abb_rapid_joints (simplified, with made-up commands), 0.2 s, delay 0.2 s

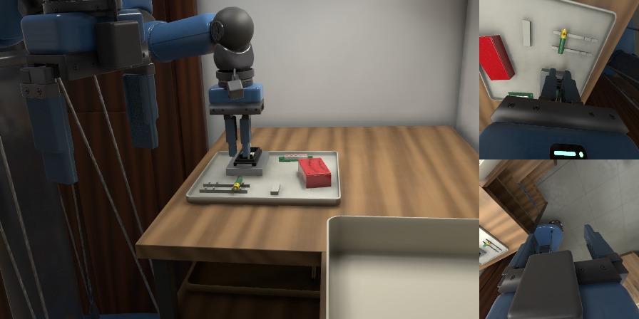R joints 13 24 91 0 -115 -13, 551 -321 209, 0 0 -100, 0 -100 0, 94. L joints -16 1 96 0 -98 126, 430 115 67, -1 0 -100, -94 -34 0, 15. Torso joints 805. Base. Camera 873 -609 331, -50 81 -32, 86 51 -6
T_ROB_R: MoveAbsJ [12.6,23.7,91.4,0.0,-115.0,-12.6], v10, fine, tool0;
T_ROB_R: g_MoveTo 94.0;
T_ROB_L: MoveAbsJ [-16.2,1.4,95.8,-0.1,-97.7,126.0], v10, fine, tool0;
T_ROB_L: g_MoveTo 15.2;
Set_torso [804.8];
Set_base [0.0,0.0,0.0];

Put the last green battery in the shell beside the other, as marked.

T_ROB_R: MoveAbsJ [12.6,23.6,91.5,0.0,-115.1,-12.6], v10, fine, tool0;
T_ROB_L: MoveAbsJ [-21.6,6.8,88.6,0.1,-95.7,131.6], v150, fine, tool0;
Set_base [0.0,-0.1,0.0];
